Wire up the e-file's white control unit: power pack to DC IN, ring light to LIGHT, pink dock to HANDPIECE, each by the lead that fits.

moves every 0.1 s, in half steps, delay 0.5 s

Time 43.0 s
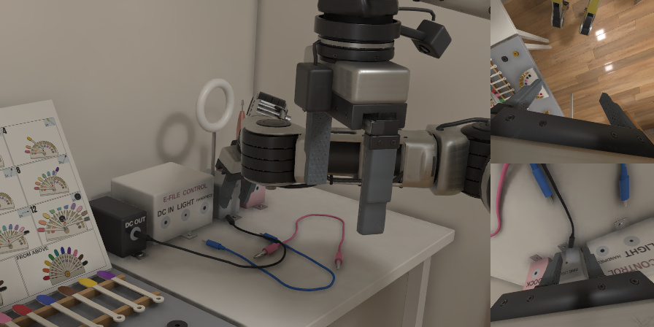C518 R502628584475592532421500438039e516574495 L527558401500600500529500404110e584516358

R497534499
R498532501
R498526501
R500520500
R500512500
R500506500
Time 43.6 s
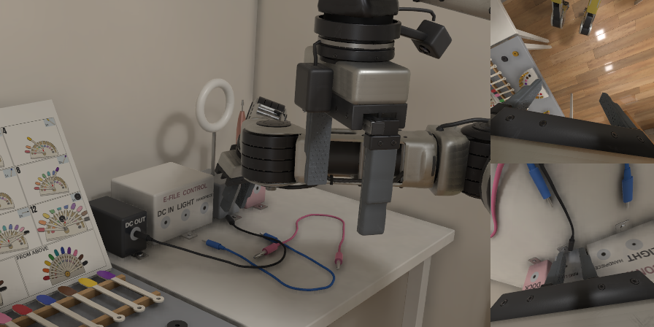C518 R502631584475591532421500439026e516575495 L527558401500600500529500404110e584516359

hold
hold
R500500500500500500474
hold
hold
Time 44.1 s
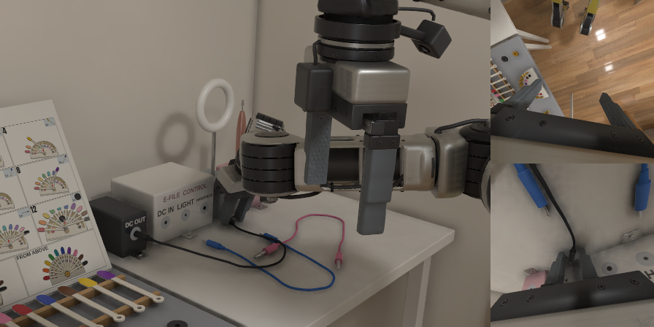C518 R501638584475591532421500438026e516579495 L527558401500600500529500404110e584516359

hold
hold
hold
R507484491500498500500
R516464478500496500500
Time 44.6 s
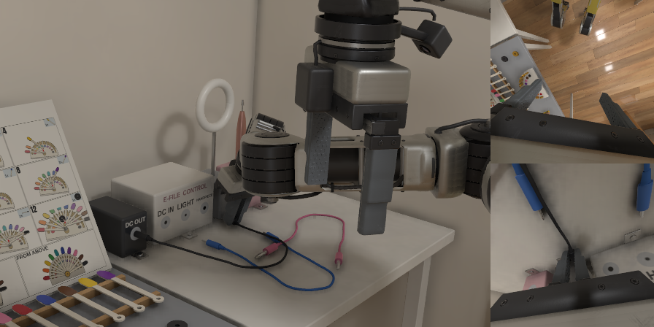C518 R502638585475591532421500439010e516579495 L527558401500600500529500404110e584516359

R517442469500494500500
R508424463500490500500
R500416458500488500500e504446463
R491416450500488500500e507450453
R475436434500488500500e511468441
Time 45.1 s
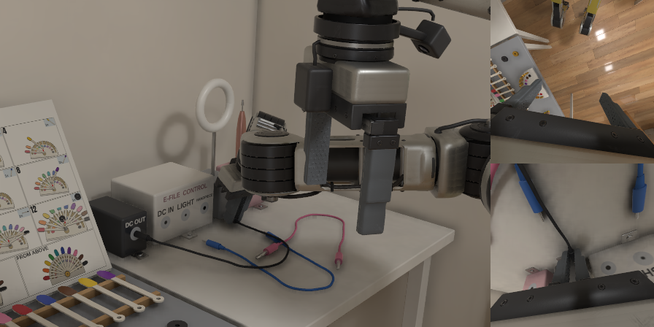C518 R503636583475591532422500438011e516578494 L527558401500600500529500404110e584516359

R458464421499488498500
R448488416499490498500
R443502416500490500500
R443516420500490500500
R447530432498492501500
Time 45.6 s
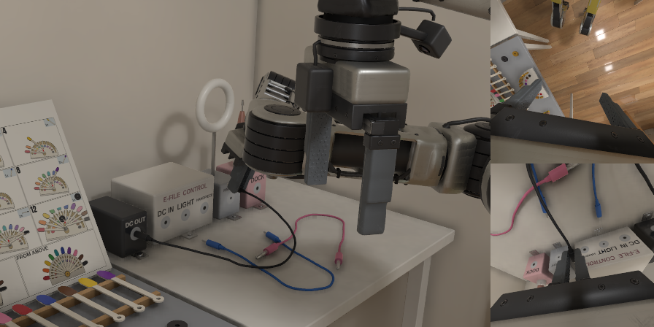C518 R503615571471591530428500431011e517567484 L527558401500600500529500404110e584516359

R461552467498494501500
R475568502e494532508
R479564524e488526527
R473546533
R474526530
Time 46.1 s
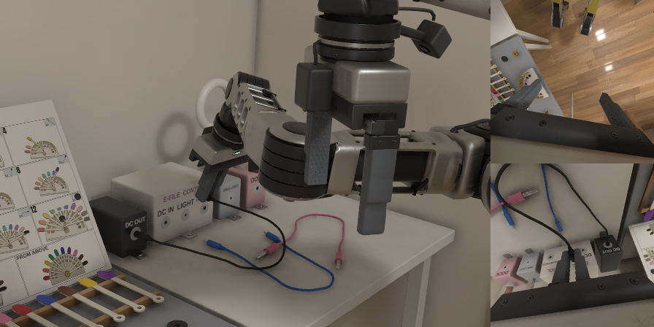C518 R488614549469591527435501424011e522568465 L527558401500600500529500404110e584516359

R480510522
R489502510
hold
hold
R500500500
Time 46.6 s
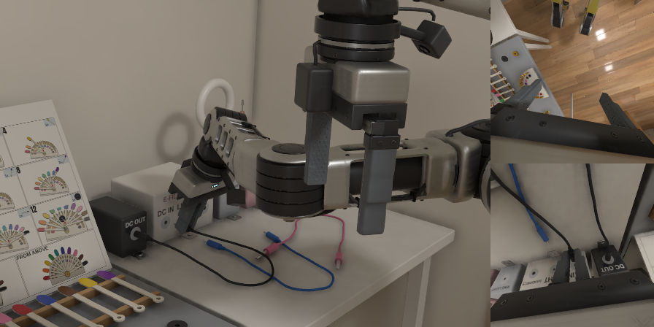C518 R481629551469592525437500423011e521575468 L527558401500600500529500404110e584516359

R498500501
R495500504
R492500507
R489500510
R487500511
R488500508
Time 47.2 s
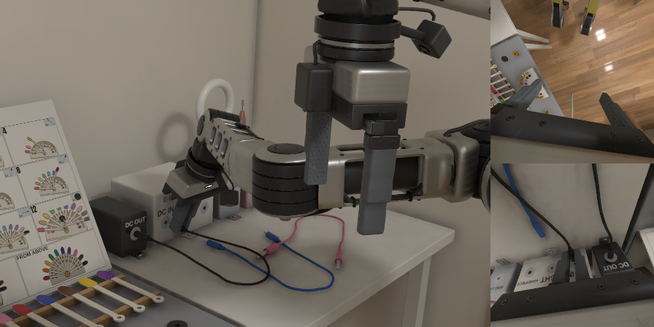C518 R478630553469591526437500423011e520576471 L527558401500600500529500404110e584516359

hold
hold
R487502511503500503500
R482502515
hold
